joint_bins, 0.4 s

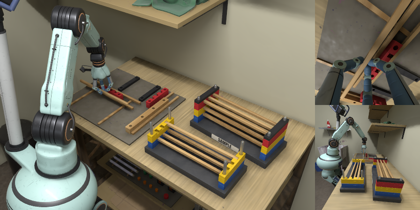R joints -33 24 106 -8 42 37, 382 259 77, 0 0 -100, 100 3 0, 9, tips 0 -18 147, 6 5 146, -9 6 145. Torso joints 220. Base. Camera -426 -884 1033, 57 55 -61, 67 -74 -4

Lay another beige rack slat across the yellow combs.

154 103 151 133 129 99 0 128 128 128 126 129 128 130 128 128 128 128 128 128
